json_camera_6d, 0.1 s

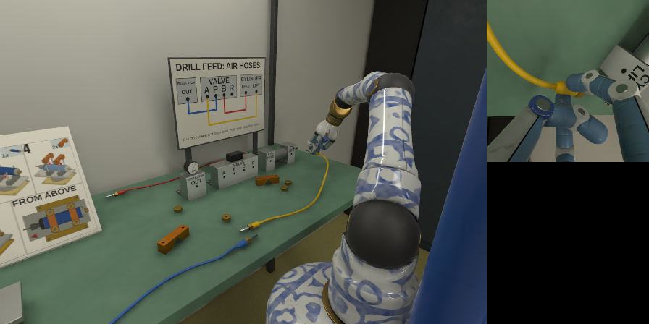R 299 -41 1076, -26 74 62, -58 -63 52, 18, tips 0 29 101, 11 0 142, -12 1 142. Base. Camera 1277, -1 -93 -36
{"arm": {"position": [0.299, -0.041, 1.076], "rotation": [-0.775, 0.224, -0.591, -0.577, -0.633, 0.516], "gripper": 0.018, "thumb": [0.000, 0.029, 0.101], "index": [0.011, 0.000, 0.142], "middle": [-0.012, 0.001, 0.142]}, "base": [0.000, 0.000, 0.000]}

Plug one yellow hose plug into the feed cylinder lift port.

{"arm": {"position": [0.289, -0.042, 1.091], "rotation": [-0.769, 0.237, -0.593, -0.584, -0.638, 0.502], "gripper": 0.015, "thumb": [0.000, 0.029, 0.102], "index": [-0.009, -0.002, 0.130], "middle": [0.008, -0.001, 0.130]}, "base": [0.000, 0.000, 0.000]}
